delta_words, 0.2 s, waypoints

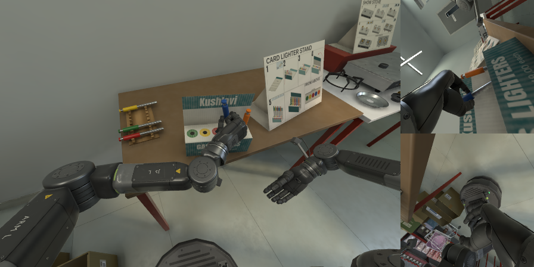R 257 512 199, -87 -8 -49, -10 99 2, 29, tips 15 25 125, 21 69 126, 4 69 125, -13 69 121, -27 72 109. L 100 336 371, -10 7 99, -95 29 -12, 6, tips 15 -31 124, 16 -59 125, 7 -45 64, -10 -42 56, -22 -42 51. Base. Camera 490, 2 75 66, 100 -3 0

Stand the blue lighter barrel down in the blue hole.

R right 0 tipaway 0 open 1t500500500i500501500m500501501r500499500l500500500 L right 15 down 15 away 2 tipnear 2 tipleft 10 close 6t501487496i502512496m500500500r500501501l500500501
